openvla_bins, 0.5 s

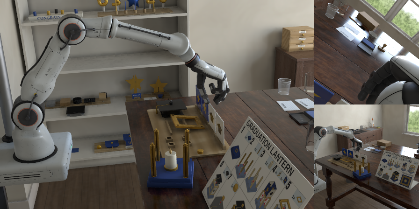R 232 -22 1723, 8 92 38, 99 -12 11, 18, tips 22 47 177, 33 86 178, 9 86 178, -14 57 94, -30 55 85. Base. Camera 778, -4 -93 -37

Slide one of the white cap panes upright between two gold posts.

129 146 134 127 128 128 32 128 130 128 128 127 128 128 127 128 128 128 128 128 128 128 128 128 128
